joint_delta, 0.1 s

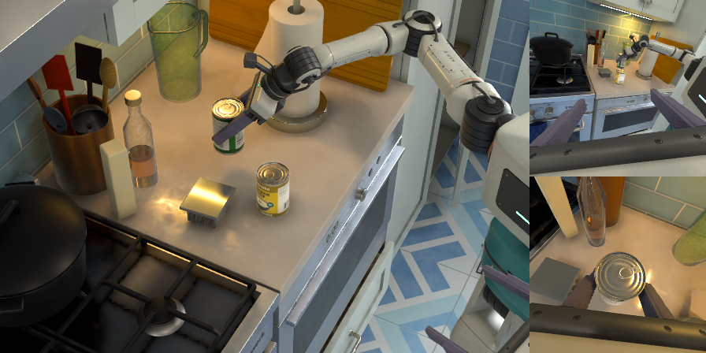R joints 90 108 -84 110 -118 67 -131, 395 -669 119, 48 -45 -75, -68 -74 1, 68. L joints 36 35 -6 128 -73 78 0, 361 52 258, 6 -96 -28, -93 -16 33, 128. Torso joints 370. Camera 1087 623 1399, -38 -61 -70, -85 53 0

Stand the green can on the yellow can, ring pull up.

R525489548560510592530490 L499500501500501500500500
